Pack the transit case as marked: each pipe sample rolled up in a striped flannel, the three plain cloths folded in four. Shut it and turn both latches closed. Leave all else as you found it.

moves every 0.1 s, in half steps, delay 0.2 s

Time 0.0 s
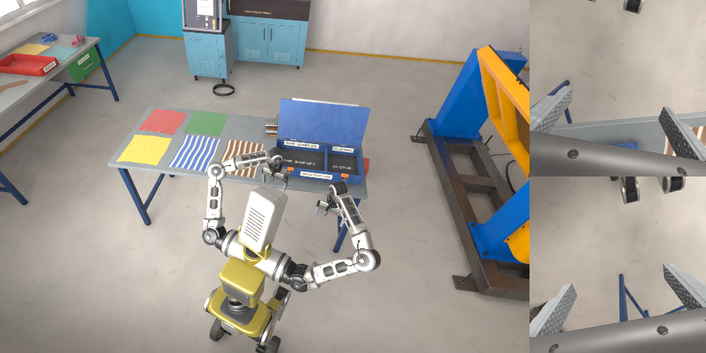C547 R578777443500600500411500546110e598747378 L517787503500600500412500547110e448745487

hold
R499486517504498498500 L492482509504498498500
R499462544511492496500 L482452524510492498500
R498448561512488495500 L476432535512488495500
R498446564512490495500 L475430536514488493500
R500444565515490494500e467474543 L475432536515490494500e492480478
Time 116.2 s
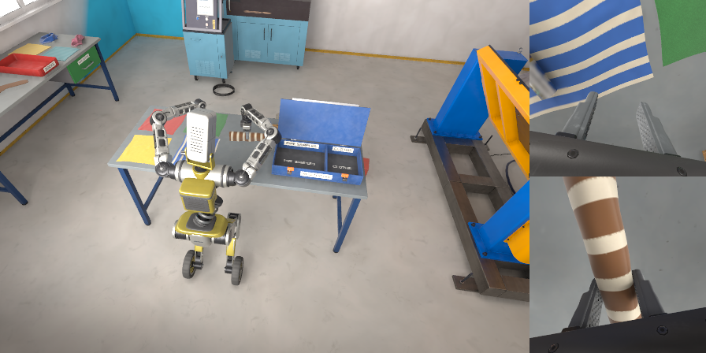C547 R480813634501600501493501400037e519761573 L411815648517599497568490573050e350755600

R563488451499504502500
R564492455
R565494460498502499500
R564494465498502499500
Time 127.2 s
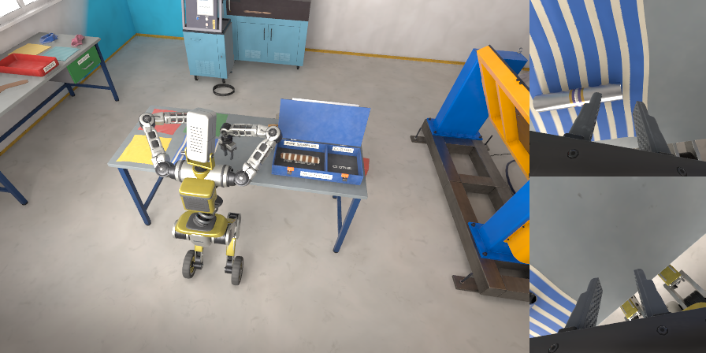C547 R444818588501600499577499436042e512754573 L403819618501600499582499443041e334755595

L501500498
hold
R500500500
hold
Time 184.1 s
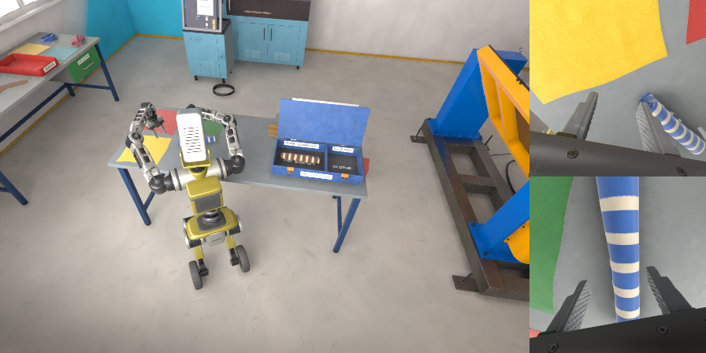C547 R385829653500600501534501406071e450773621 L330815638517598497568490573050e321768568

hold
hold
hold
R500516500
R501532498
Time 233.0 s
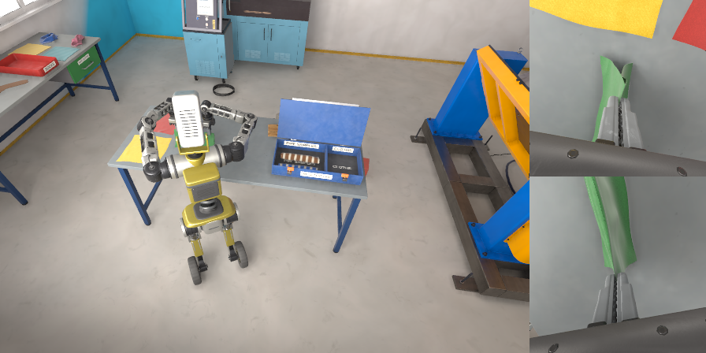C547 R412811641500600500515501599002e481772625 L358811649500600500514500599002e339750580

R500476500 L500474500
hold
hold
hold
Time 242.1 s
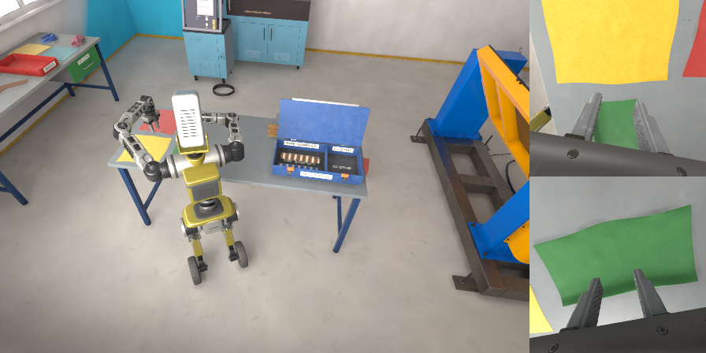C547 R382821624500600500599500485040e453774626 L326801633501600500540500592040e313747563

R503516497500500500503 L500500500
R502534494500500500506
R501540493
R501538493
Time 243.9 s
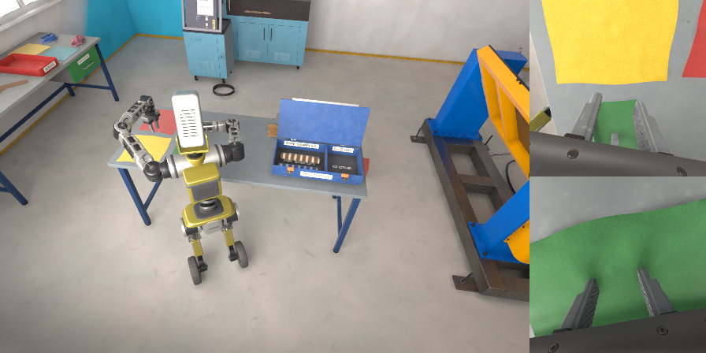C547 R382842622500600500599500486050e454785625 L326800633500600500539500592040e312747562

R500502500
R500504500
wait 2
R500504500500500500497
hold
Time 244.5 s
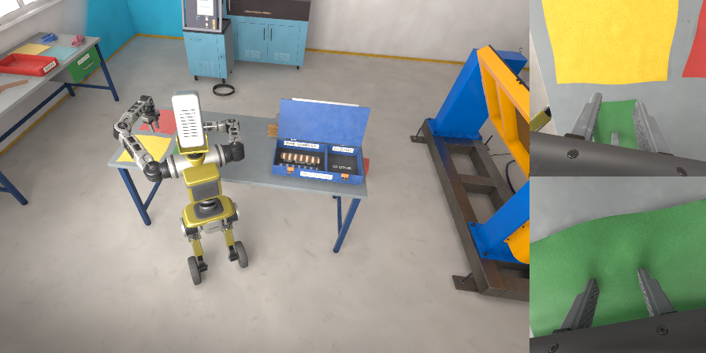C547 R382842622500600500599500486050e454785625 L326800633500600500539500592040e312747562

R501506498500500500497
hold
R501504498500500500497
hold
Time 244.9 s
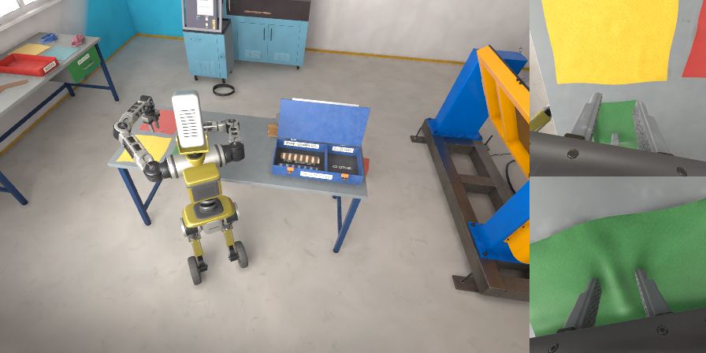C547 R382842622500600500599500486044e454785625 L326800633500600500539500592040e312747562

R500506500498500499497
hold
R502504501500500500497
hold
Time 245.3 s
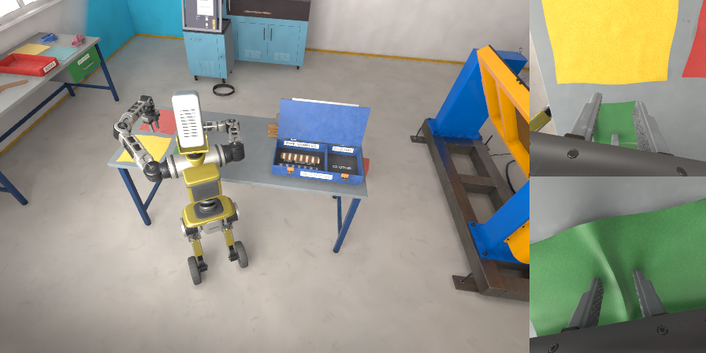C547 R382842622500600500599500486039e454785625 L326800633500600500539500592040e312747562

R503506500500500500497
hold
R500506500500500500497
hold
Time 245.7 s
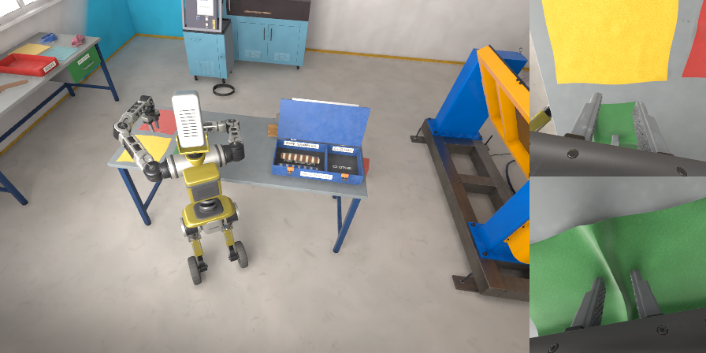C547 R382842622500600500599500486033e454785625 L326800633500600500539500592040e312747562

R500506500498500499497
hold
R501506498500500500497
hold
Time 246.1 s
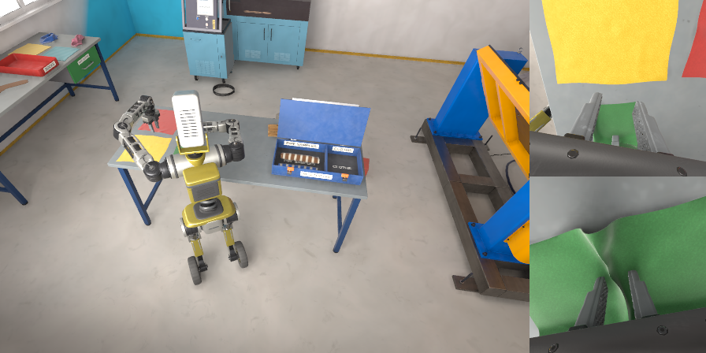C547 R382842622500600500599500486028e454785625 L326800633500600500539500592040e312747562

R501506498500500500497
hold
R502506501498500499497
hold
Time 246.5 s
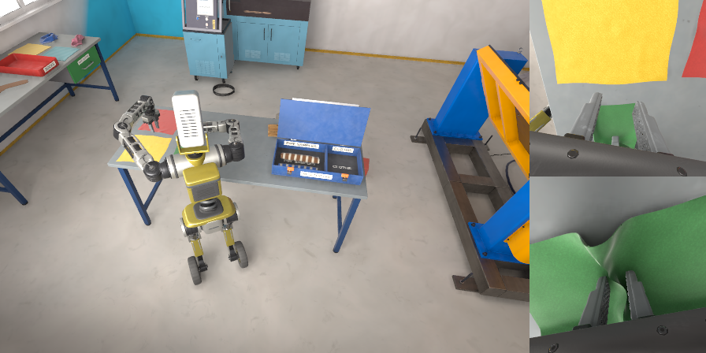C547 R382842622500600500599500486022e454785625 L326800633500600500539500592040e312747562

R500506500500500500497
hold
R503506500500500500497
hold
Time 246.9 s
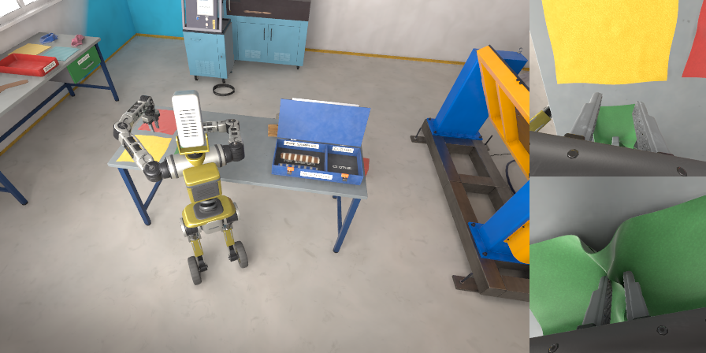C547 R382842622500600500599500486017e454785625 L326800633500600500539500592040e312747562

R501508498500500500497
hold
R501506498498500499497
hold
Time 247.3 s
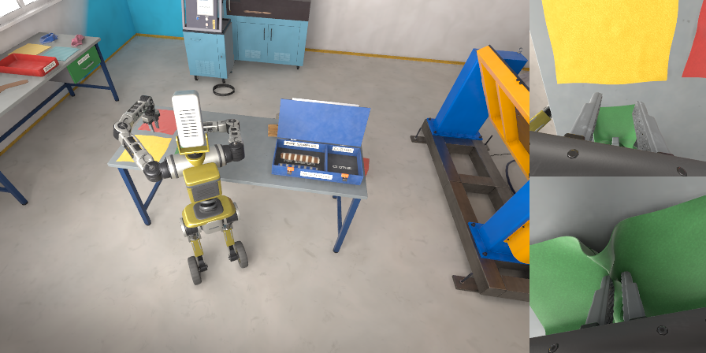C547 R382842622499600501599501486012e454785625 L326800633500600500539500592040e312747562

R502506501500500500497
hold
hold
R501508498
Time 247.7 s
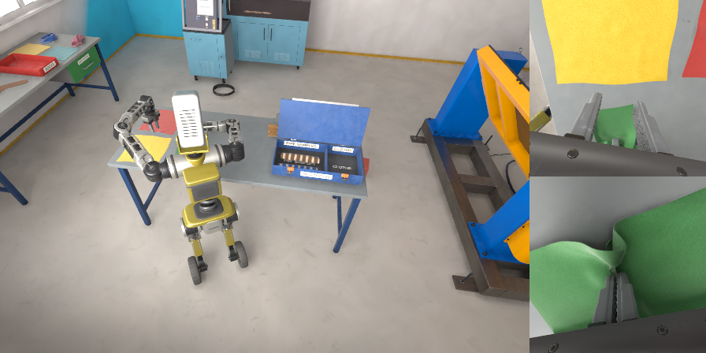C547 R382842622499600500599501486002e454785625 L326800633500600500539500592040e312747562

R501508498498500499497
hold
hold
R500486500501500498507
R503470500
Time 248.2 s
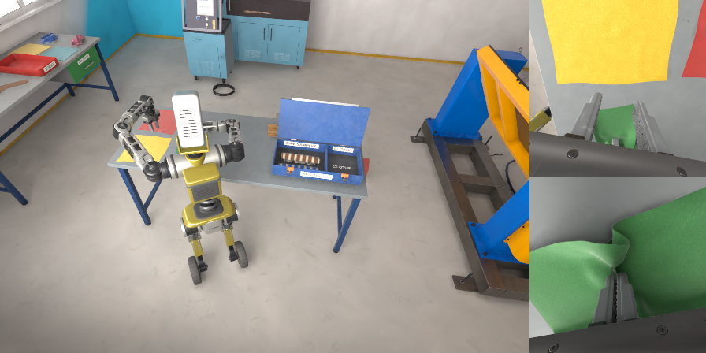C547 R382842622499600500599501486002e454785625 L326800633500600500539500592040e312747562

R501460498
R500458500498502499500
R500458500
R500458500
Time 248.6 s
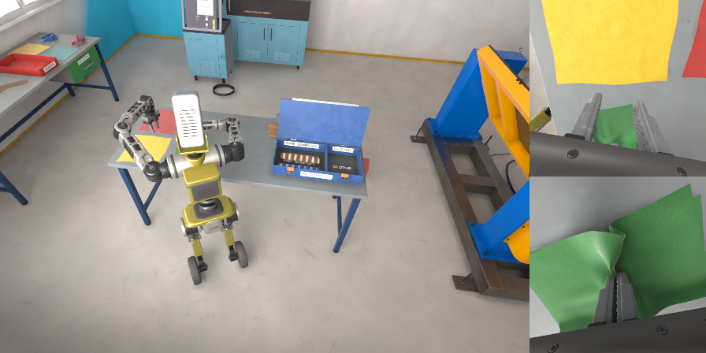C547 R382836622500600500599500486002e454781626 L326800633500600500539500592040e312747562

R500458500
R500458500
R499458502
R499458502
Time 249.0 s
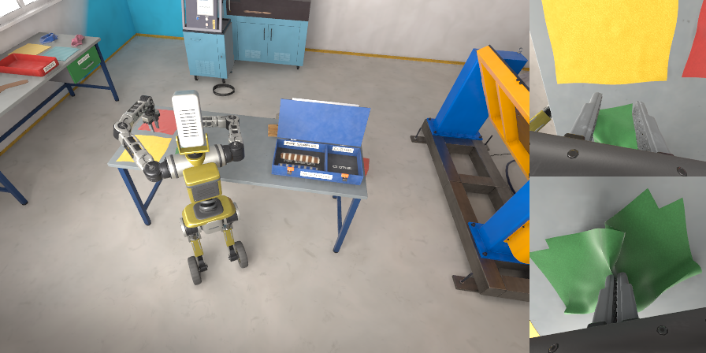C547 R382826622500600500599500485002e454777626 L326800633500600500539500592040e312747562

R500460500
R502458501
R500458503
R500458503
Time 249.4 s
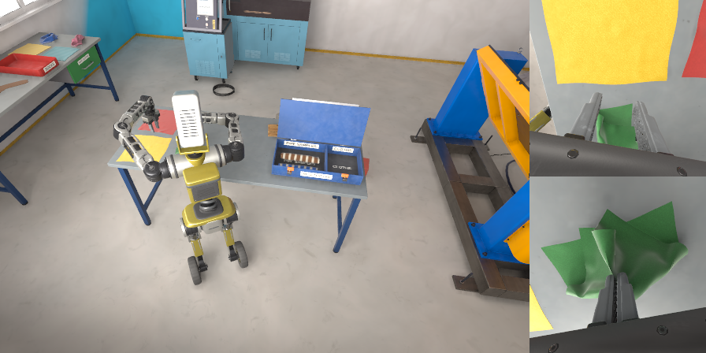C547 R382817622500600500599500485002e453772626 L326800633500600500539500592040e312747562

R499458502e494466498
R499462502e500458497
R500478500e504472498
R502492501
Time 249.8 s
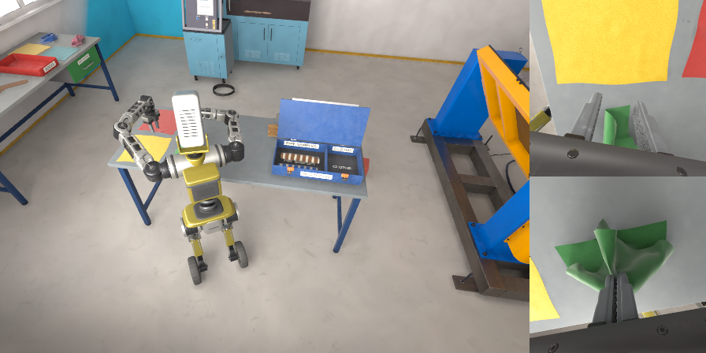C547 R382808622500600500599500485002e453765626 L326801633500600500539500592040e313747562

hold
hold
hold
hold
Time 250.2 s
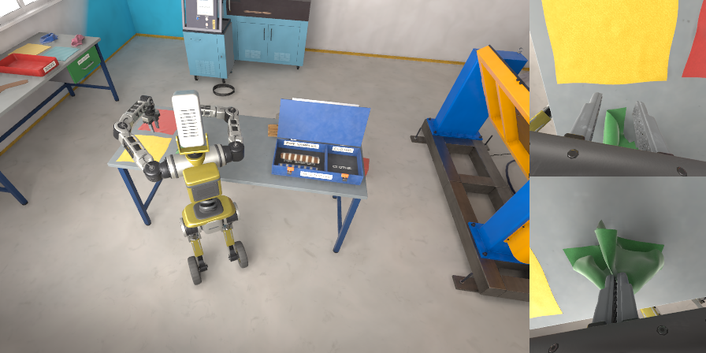C547 R382806623500600500599500485002e453763626 L326801633500600500539500592040e312747562

hold
hold
hold
R496506481 L506506500500510500500
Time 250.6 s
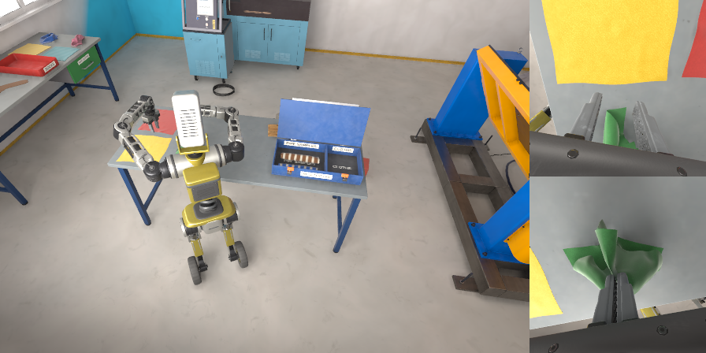C547 R382806623500600500599500485002e453764626 L326801633500600500539500592040e312747562

R493512462 L513510500500522500500
R494514458 L513512500500526500500
R495516459 L513510500500526500500
R495518459 L514510502500524500500
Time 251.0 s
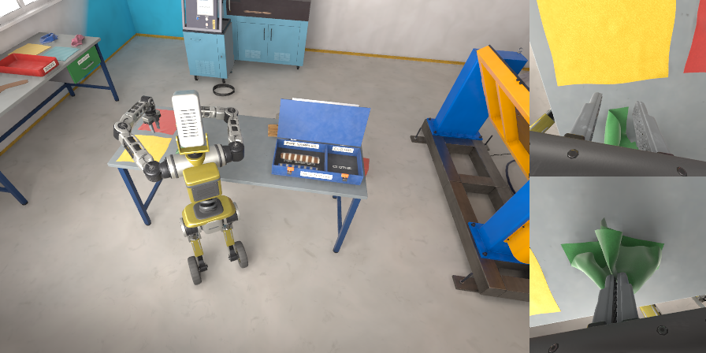C547 R381807617500600500599500485002e452764626 L328802633500600500549500587040e312748563

R494520461500498500500 L516512500500524500500
R494522464 L514512499500524500500
R494526464 L513512500500524500500
R496528465 L514512502500526500500
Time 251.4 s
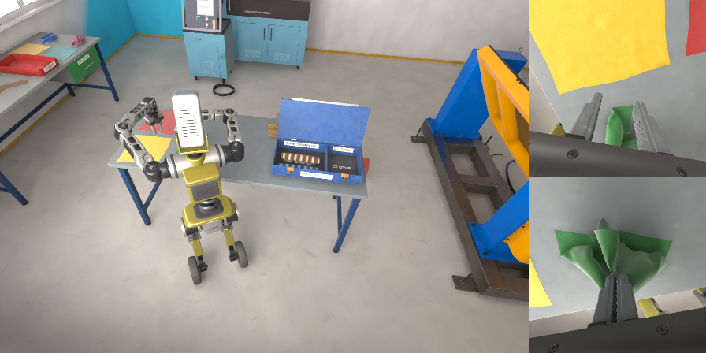C547 R380812609500600500599500486002e449766625 L331804633500600500565500576040e313749564

R496528465 L514510502500526500500
R496528465 L513510500500524500500
R496530468 L514512499500524500500
R495532469 L514512499500524500500
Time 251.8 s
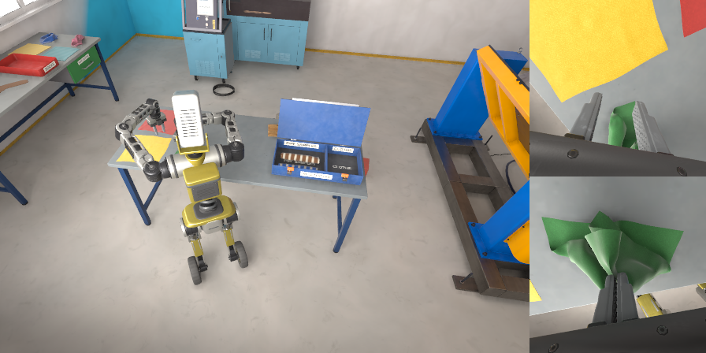C547 R379818601500600500599500486002e446769625 L334807634500600500578500562040e313750565

R496532471 L514512502500524500500
R496534473 L514510502500526500500
R496534473 L513510500500526500500
R496536473 L513510500500524500500
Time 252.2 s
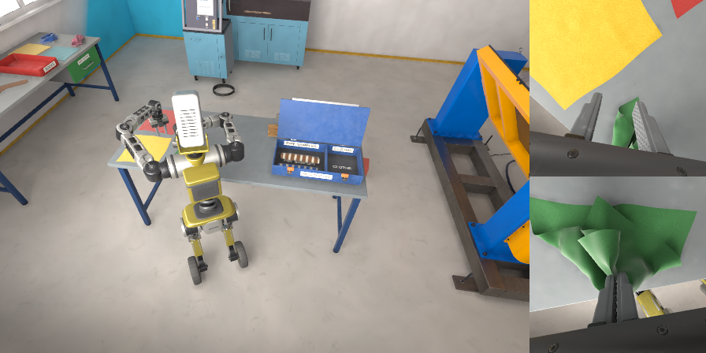C547 R378825594500600500599500486002e443773624 L337810634500600499588500547040e314752566

R495536475 L513512500500524500500
R497538476 L513512500500524500500
R498536477 L513512500500522500500
R498522487 L508506499500514500500
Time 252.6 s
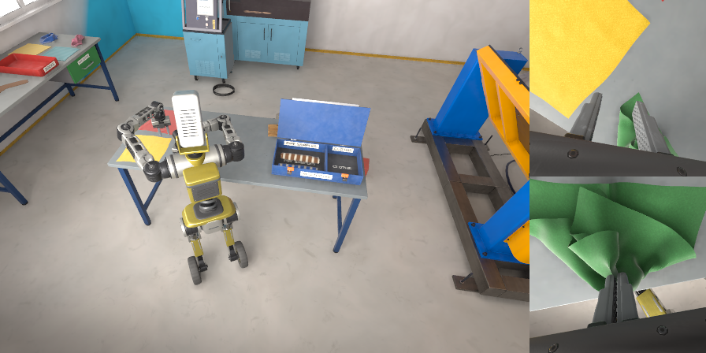C547 R377833588500600500599500486002e440778623 L340812634500600500596500529040e314753567

hold
hold
hold
R502500501500500500528
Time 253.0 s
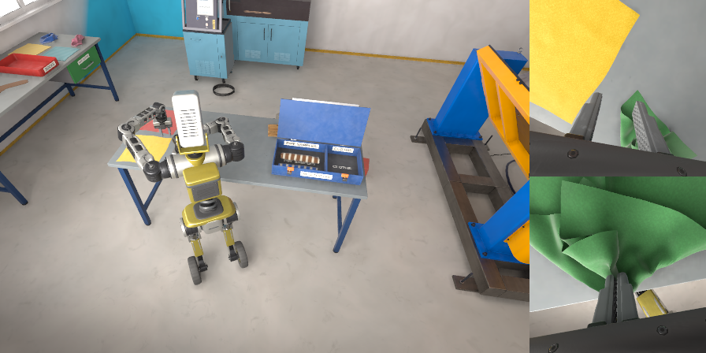C547 R377837586500600500599500486002e439779622 L341813634500600500598500520040e314754567

hold
R500500500
hold
hold
hold
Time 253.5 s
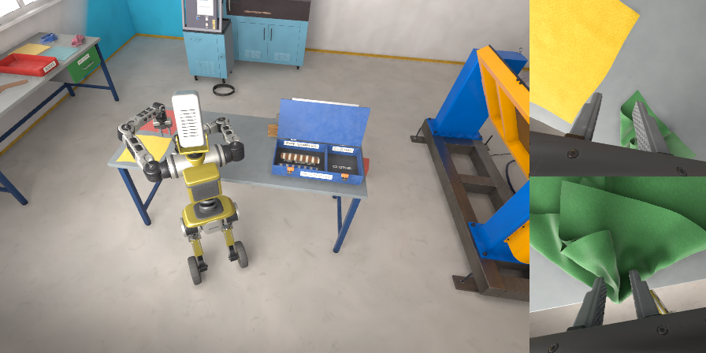C547 R377837586500600500599500486030e439779622 L341813634500600500598500521040e314754567

R500468500500502500505 L507504501500504500500
R502438501502502501510 L513508503500510500500
R505436504 L517508504500512500500
R506448505 L516508503500510500500
R511460512 L516508503500510500500
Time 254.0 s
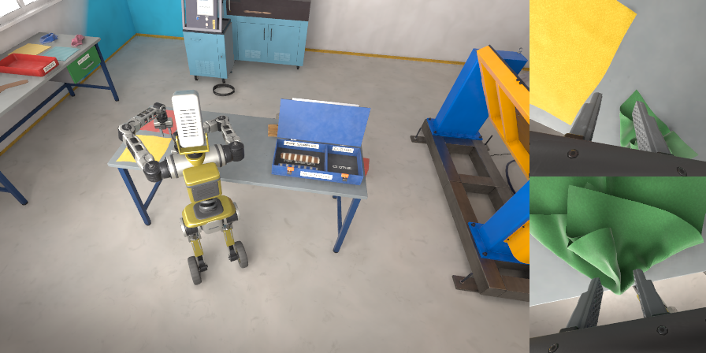C547 R377828586500600501599501485040e439774623 L343814634500600500599500516040e316754568

R520470520 L516508503501510498500
R530476533 L516506503501510498500
R539480544 L517506501500510500500
R545484552 L516508503500510500500
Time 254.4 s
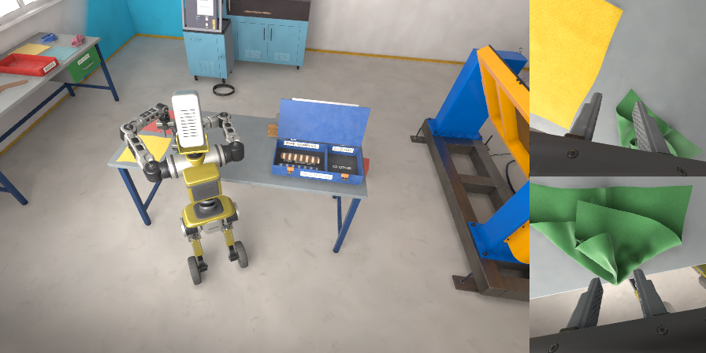C547 R381820590500600501599500485040e445770624 L346816635500600500600500508040e317755569

R547490556 L516508503500510500500
R544494553 L516508503500510500500
R541496548 L516508503500510500500
R541500545 L516508503500510500500
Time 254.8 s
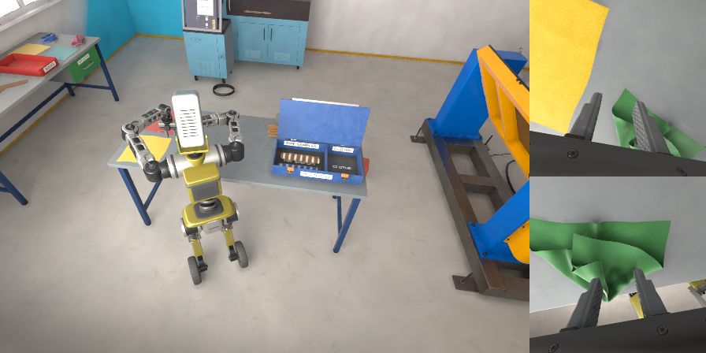C547 R390817601500600501599501485040e459770627 L350817635500600500600500500040e319756571

R541502545 L516506503500510500500
R539502546 L516506503500510500500
R539502546 L516508503500510500500
R539506546 L513508503500510500500
